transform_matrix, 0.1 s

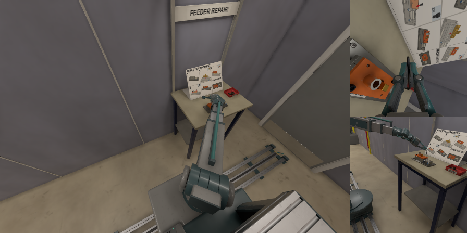R 638 -526 961, 73 -43 -54, 46 -27 84, 3. Base. Camera 24 137 1679, 58 -27 -77, -43 -90 0
matrix: 0.509 0.462 0.726 0.638 0.861 -0.274 -0.429 -0.526 0.000 0.844 -0.537 0.961; gripper: 0.003
base: 0.000 0.000 0.000

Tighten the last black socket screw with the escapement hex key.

matrix: 0.507 0.442 0.740 0.637 0.861 -0.231 -0.453 -0.526 -0.029 0.867 -0.498 0.949; gripper: 0.000
base: 0.000 0.000 -0.001
